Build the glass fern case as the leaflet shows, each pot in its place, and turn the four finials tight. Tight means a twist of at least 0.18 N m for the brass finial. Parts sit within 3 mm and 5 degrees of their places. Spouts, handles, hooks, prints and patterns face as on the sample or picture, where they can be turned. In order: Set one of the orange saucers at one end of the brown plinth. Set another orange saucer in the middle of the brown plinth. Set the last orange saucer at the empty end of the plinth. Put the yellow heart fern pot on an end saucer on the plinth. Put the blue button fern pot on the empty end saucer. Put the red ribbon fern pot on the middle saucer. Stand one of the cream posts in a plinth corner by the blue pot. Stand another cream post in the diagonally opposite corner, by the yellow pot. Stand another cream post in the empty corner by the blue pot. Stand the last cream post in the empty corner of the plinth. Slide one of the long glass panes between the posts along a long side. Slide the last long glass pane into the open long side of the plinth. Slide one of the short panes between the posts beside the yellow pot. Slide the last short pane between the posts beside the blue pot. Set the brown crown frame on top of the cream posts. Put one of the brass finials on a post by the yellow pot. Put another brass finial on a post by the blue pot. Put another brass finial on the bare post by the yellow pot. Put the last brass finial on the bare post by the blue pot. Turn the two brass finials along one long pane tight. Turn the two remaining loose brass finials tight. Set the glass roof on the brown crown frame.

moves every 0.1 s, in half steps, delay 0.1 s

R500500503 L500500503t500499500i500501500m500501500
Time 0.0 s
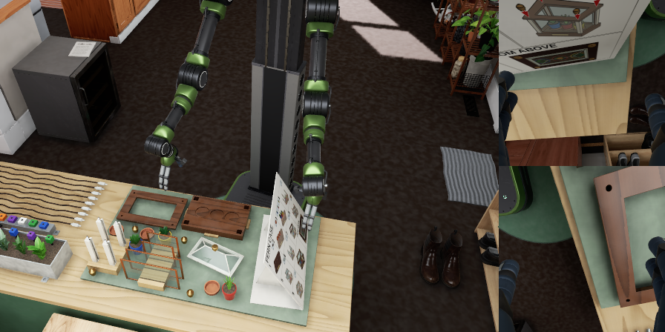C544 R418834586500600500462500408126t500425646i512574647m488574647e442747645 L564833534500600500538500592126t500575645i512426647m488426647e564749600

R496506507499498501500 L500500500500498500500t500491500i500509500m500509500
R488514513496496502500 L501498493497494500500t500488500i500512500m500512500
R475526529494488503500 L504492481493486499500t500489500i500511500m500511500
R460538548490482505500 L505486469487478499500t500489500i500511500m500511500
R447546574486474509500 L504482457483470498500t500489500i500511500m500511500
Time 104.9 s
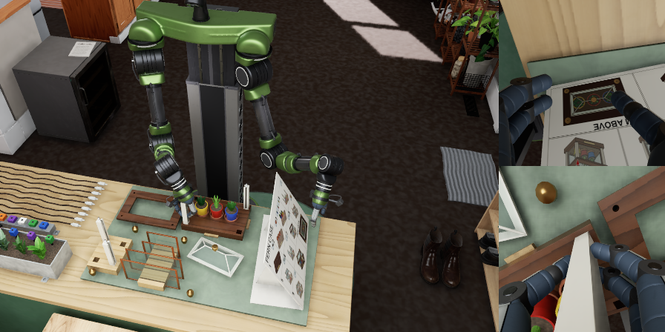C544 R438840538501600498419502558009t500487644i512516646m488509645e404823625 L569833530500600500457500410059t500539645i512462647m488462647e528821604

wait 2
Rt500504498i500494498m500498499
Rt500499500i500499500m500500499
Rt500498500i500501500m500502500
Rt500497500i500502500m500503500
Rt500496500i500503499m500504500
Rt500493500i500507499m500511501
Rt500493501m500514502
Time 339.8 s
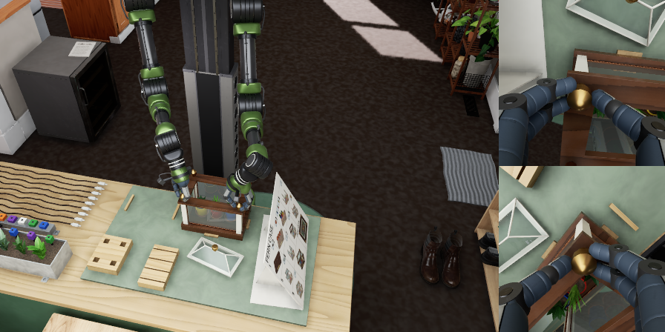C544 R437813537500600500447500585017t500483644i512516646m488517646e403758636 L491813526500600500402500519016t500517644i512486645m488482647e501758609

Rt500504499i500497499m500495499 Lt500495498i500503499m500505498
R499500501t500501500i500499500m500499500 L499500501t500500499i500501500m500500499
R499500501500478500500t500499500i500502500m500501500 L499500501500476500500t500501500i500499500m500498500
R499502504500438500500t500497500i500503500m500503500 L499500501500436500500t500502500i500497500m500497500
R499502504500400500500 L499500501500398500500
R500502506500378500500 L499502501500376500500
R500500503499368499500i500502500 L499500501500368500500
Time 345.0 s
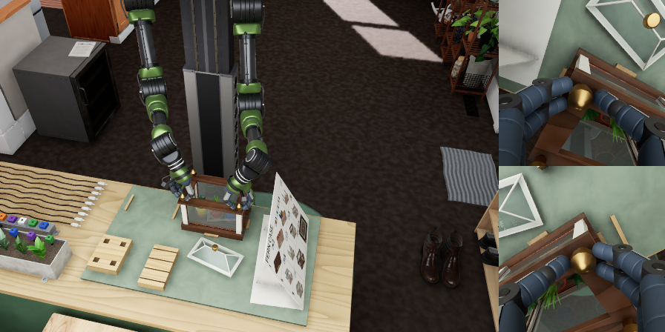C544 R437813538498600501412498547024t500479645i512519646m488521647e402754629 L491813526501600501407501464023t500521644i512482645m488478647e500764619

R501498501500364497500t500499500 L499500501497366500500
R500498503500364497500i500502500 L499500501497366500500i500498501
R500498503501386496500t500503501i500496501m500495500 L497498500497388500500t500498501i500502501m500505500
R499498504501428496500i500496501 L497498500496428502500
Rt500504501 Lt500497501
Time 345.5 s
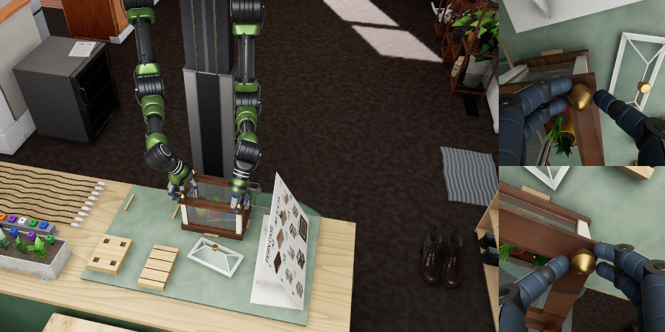C544 R437813538499600500406499466024t500479645i512520646m488521647e403742616 L492813526500600501462501407023t500520644i512481646m488480647e497767628

Rt500504498i500497498m500496498 Lt500498499i500501499m500503499
R500500503500520500500t500508496i500495497m500493497 L497500503500520500500t500493497i500505498m500507497
R499500501499562501500t500507497 L497500503501562499500t500489495i500507497m500510496
R500500500499598501500i500496499 L497500503501600499500t500493497i500504498m500507497
R499498501500622500500t500509496i500494498m500492497 L497498503500622500500t500492497i500504499m500509497
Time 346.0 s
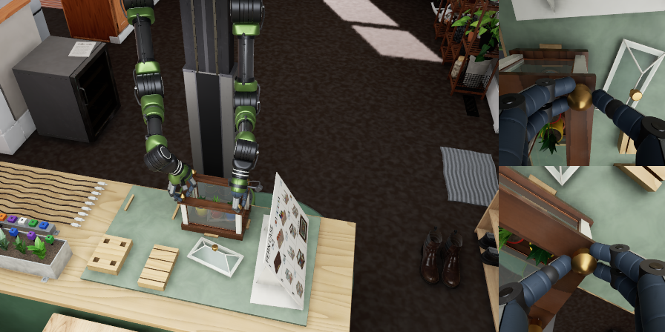C544 R437813538499600500407500463018t500482645i512516646m488517646e403741615 L492813525500600500466500406017t500518644i512485645m488482646e497767628

R500498503499632499500t500510496i500493498m500491497 L497498503499632501500t500491496i500506498m500511496
R499498501499636499500t500511496i500492498m500490497 L496498502497634503500t500489496i500507498m500512496
R499498501499636499500t500513495i500491497m500488496 L496498502497636503500
R499498501499636499500t500514494i500489496m500487495 L497498503499636501500
R501498501497612497500i500490496 L497498503500614503500m500512496
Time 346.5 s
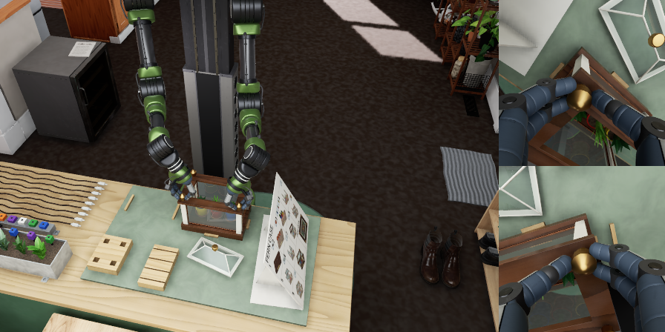C544 R436813538499600501418498557017t500483644i512516646m488517646e402756633 L491813526501600500403501476016t500517644i512486645m488482646e500761615

R503498500496572499500t500513495m500488496 L497498503500574503500t500487495i500508497m500514495
Lt500485494i500510496m500515494
Lt500490497i500506498m500511496
R500498503499504499500 Lt500491497i500505498
hold
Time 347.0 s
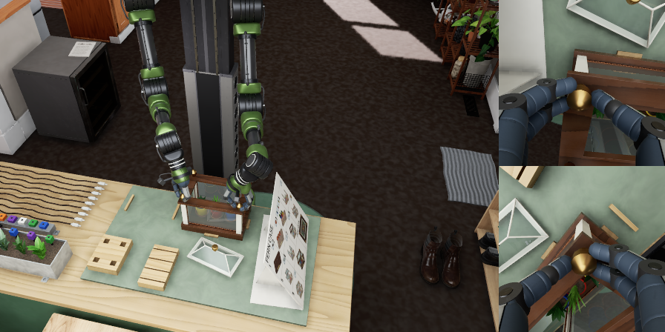C544 R437813537499600501447499585017t500483644i512516646m488517646e403758636 L491813526499600500402499517016t500517644i512486645m488482646e501758610

hold
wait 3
L500496503
hold
hold
R497498503
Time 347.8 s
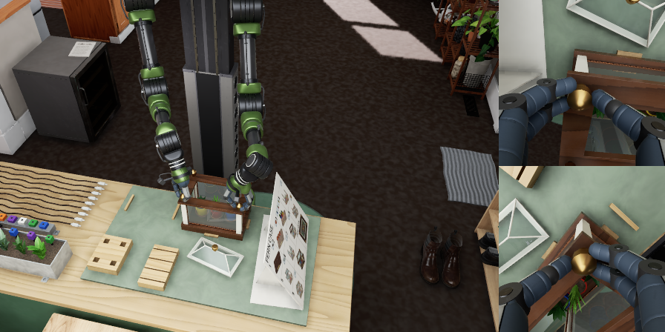C544 R437813537500600500448500585017t500483644i512516646m488517646e403758636 L491813526499600500402499517016t500517644i512486645m488482646e501758609

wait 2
Rt500507498i500496499m500494498 Lt500496498i500502499m500505498
R500500503500492500500t500501500i500500501m500500501 L499498501500492500500t500499500i500501500m500501500
R499500504500458500500t500499500i500502500m500502500 L499498501500458500500t500501500i500499500m500499500
R499500504500418500500t500498500i500503500m500503500 L499500501499418499500t500502500i500497500m500497500
R499502504500386500500t500498499i500502499 L499500501500386500500
R502502504499372499500 L497502503500372500500
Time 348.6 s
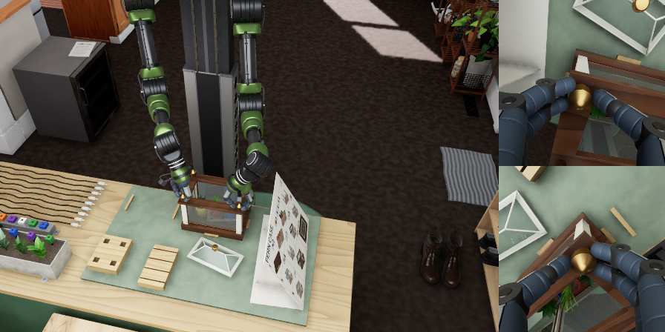C544 R437813538499600501433499574021t500481645i512518646m488519647e402757634 L491813525500600500400500499020t500520645i512485645m488480647e501760612

R500500503500366497500 L499500501500368500500
R500500503500364497500t500499500i500502500m500501499 L499500501499366501500
R499498501500364497500t500499501m500501500 L499500501497366500500i500498500
R500498503500370497500t500501501i500498501m500496500 L499500501497372500500t500499501i500501501m500504500
R502496504500406497500t500502501i500497501 L497498500497408500500t500498501m500505500
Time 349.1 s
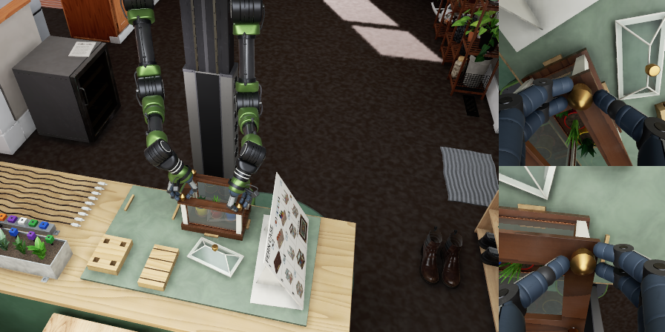C544 R437813538498600500400498492025t500479644i512520646m488521646e402747621 L492813525500600501440501420023t500520644i512483645m488478646e498766625

Rt500503501i500496501 L497498500497448500500t500497501i500502501
Rt500503499i500497499m500497499 L497498500497480500500t500497499i500501500m500503499
R499500504501502499500t500510496i500493497m500492497 L497500503497502500500t500490496i500507498m500509497
R499500501500540500500t500511495i500492496m500491496 L497500503500540500500t500488495i500509497m500511496
R497500500500580500500t500512495i500491497m500489496 L497500503500580500500t500491496i500507497m500510496
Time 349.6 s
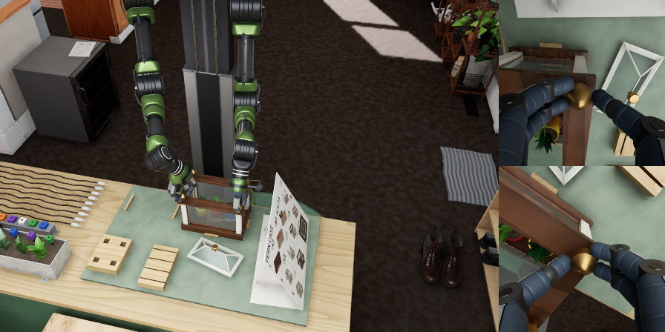C544 R437813538500600500411500455018t500482645i512516646m488517646e404740614 L492813525500600500474500403017t500517645i512485646m488481647e497768629

R497500500500612500500t500511496 L497500503500612500500t500490497i500507498m500511497
R499500501500628500500 L497500503499628501500t500491497
R500500503499634499500 L497500503499634501500t500490497
R500500503499636499500t500512496m500488496 L497500503499636501500t500489496i500507497m500512496
R499500501499636499500t500511497m500489497 L497500503499636501500t500488496i500508497
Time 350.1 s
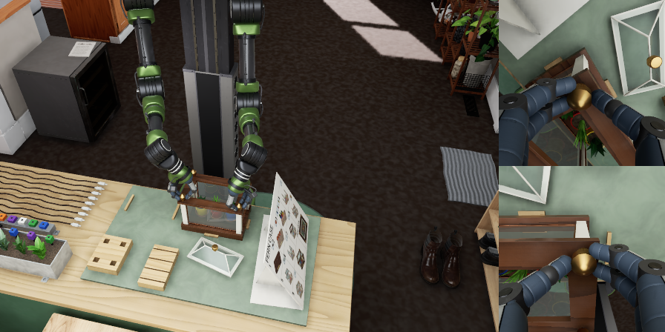C544 R437813538499600501405498531017t500482644i512516646m488517646e402754629 L491813526501600500414501450016t500517644i512486646m488482647e500764619

R500498500499628499500t500509497i500494498m500491497 L497498503500630503500t500491497i500506498m500509497
R501498499497592497500t500503499i500498499m500497499 L497498503501594501500t500497499i500502499m500503499
R501498501496544499500t500499500i500501500m500501500 L499498501501546501500t500501500i500499500m500499500
R500500503499480499500t500498500i500502500m500502500 L499500501500480500500t500502500i500498500m500498500
R500500506500426500500t500498500i500502500m500502500 L499500501500424500500t500503500i500496500m500497500
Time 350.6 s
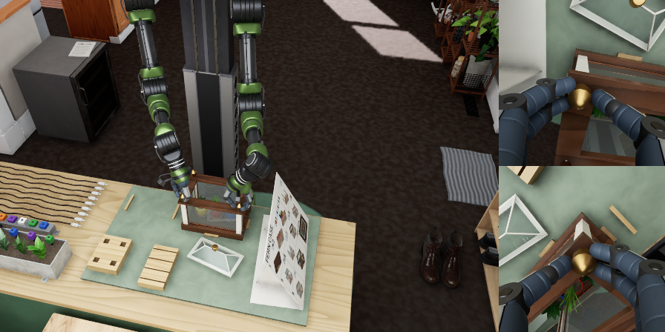C544 R437813537500600500444500583020t500481645i512517646m488519647e403758635 L491813526500600500401500514019t500519645i512485646m488480647e501759610

R500500506500388500500 L499500501500388500500i500497500
R502500504499372499500 L499500501500372500500
R500500503500366497500 L499500501499366501500
R501500501500364497500i500502500m500501500 L499500501497366500500
R499498501500364497500 L499500501497366500500i500497500
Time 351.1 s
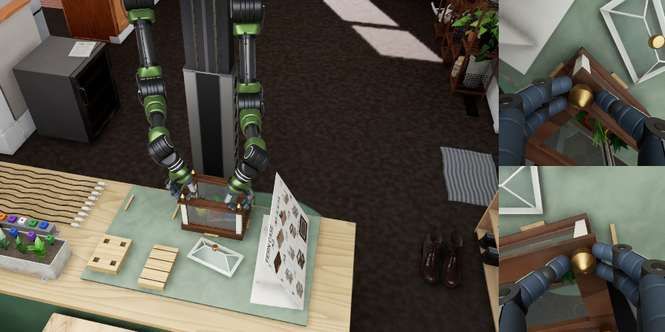C544 R437813538498600500404498529023t500480645i512519646m488520647e402753628 L492813526500600501415501448024t500521645i512482646m488478647e500764620

R500498503500372497500t500502501i500497501m500496500 L497498500497372500500t500498501i500502501m500505500
R500496503501406496500t500502500i500498500m500497499 L497498500496408502500t500497501m500506500
Rt500511496i500491497m500491497 L497498500496448502500t500496501
R499498504501480499500t500514494i500489496m500489496 L497498500497480500500t500496498i500503498m500504498
R499500504500502500500t500510496i500493497m500491497 L497500503500502500500t500491496i500506497m500508497
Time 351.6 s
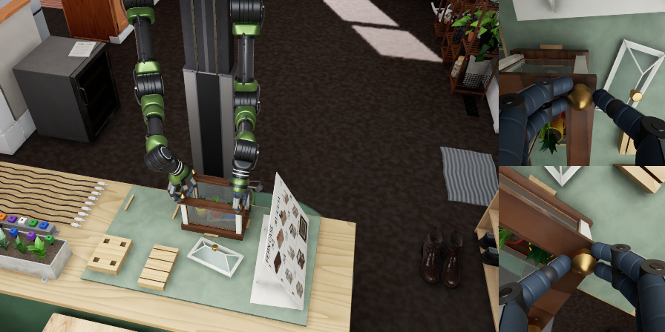C544 R437813538500600500411500455019t500482645i512517646m488518646e404739613 L492813525499600500474500404020t500519646i512483647m488481647e496768629

R499498501499540501500t500511496i500491497m500489497 L497500503501540499500t500492496
R499498501499582501500 L499500504501580499500t500492497i500505499m500510497
R499498501500612500500i500491497m500489496 L497500503500612500500i500505499m500511497
R499498501499628499500 L497498503499628501500t500491497i500506498m500511496
R499500501499634499500m500489496 L497498503499634501500m500511496
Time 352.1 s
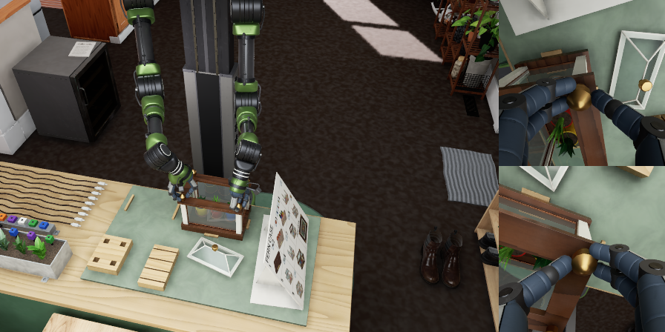C544 R437813538498600500400499494017t500483644i512516646m488517646e402749623 L492813526501600501438501422016t500517644i512486645m488481647e498766624

R500500500499636499500 L497498503499636501500t500492498i500504499
R500498503499636499500 L497498503499636501500t500491497i500505499
R501498501497628497500t500509497i500493498m500492497 L497498503500630503500t500492497i500504498m500509497
R501498501497592497500t500503499i500498499m500497499 L497498503500594503500t500497499i500501499m500503499
R501498501497544497500t500499500i500501500m500501500 L497498503500546503500t500501500i500499500m500499500
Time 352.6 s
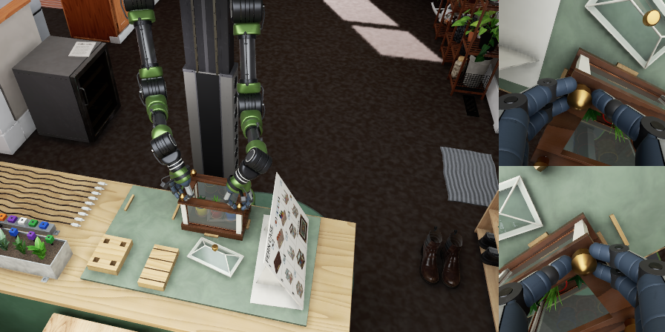C544 R437813538499600502429498571017t500483644i512516646m488517646e402757633 L491813526501600500400501494016t500517645i512486645m488482647e501761613

R500500503499480499500t500498500i500502500m500502500 L499498501500480500500t500502500i500498500m500498500
R500500506500426500500t500498500i500502500m500502500 L499500501500424500500t500503500i500497500m500497500
R499500504500388500500 L499500501500388500500
R499500504499372499500 L499500501500372500500
R500498503499366499500 L499500501499366501500
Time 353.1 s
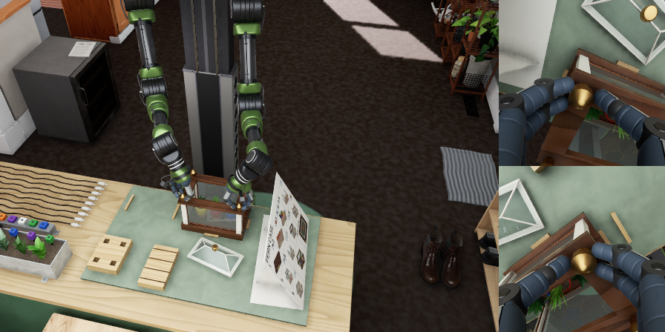C544 R437813538499600501421498562022t500480644i512519646m488520646e402756632 L492813526501600500402501482023t500521645i512483645m488479647e501761615

R501500501500364497500i500501500m500501500 L499500499497366500500
R501498501500364497500 L500500500497364500500i500497501
R500498503501372496500t500502501i500497501m500496500 L497498500497372500500t500498501i500501501m500505500
R500498506501406496500 L497498500496408502500t500497501m500506500
R499498504t500503501m500496500 Lt500496501
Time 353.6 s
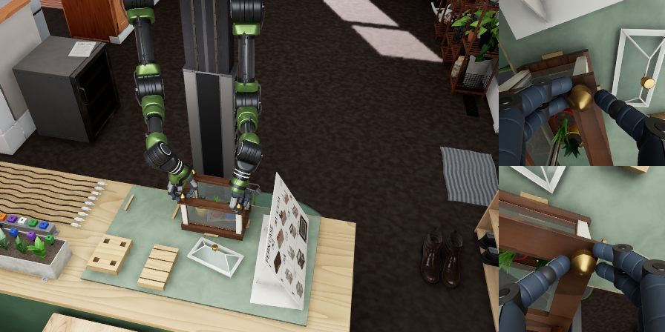C544 R437813538499600500406499466022t500480645i512518646m488519646e404741615 L492813525500600501463501407022t500521645i512482646m488480647e497767628

Rt500507497i500495498m500495498 Lt500497499m500503499
R500498503500502500500t500515493i500489495m500489495 L497500503500502500500t500493497i500505498m500508497
R499500501499540501500 L497502503500540500500t500492496i500506498m500510496
R500500500499582501500t500513495i500489496m500488496 L497500503500580500500t500494497i500504498m500508496
R499498501500614500500 L496500504500612500500t500493498i500504499m500510497
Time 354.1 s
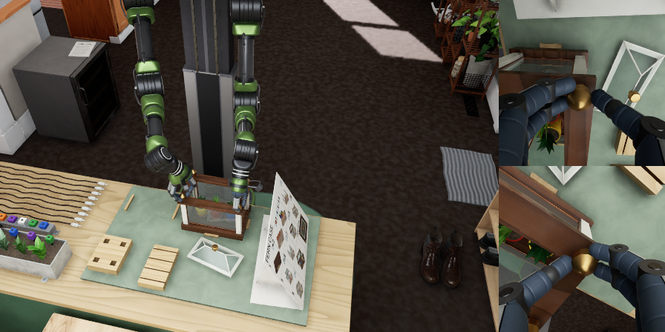C544 R437813538500600500409500458017t500483644i512516646m488518646e404740614 L492813525500600500470500404017t500517645i512486645m488481647e497767629

R499498501499628499500t500513495m500487496 L496498504500628500500m500511497
R499498501499632499500 L497498503499634501500t500491497i500505499m500512497
R499498501499634499500 L497500503499636501500
R499498501499636499500 L497500503499636501500t500491497i500503499m500510496
R499498501497630497500 L497498503500628503500
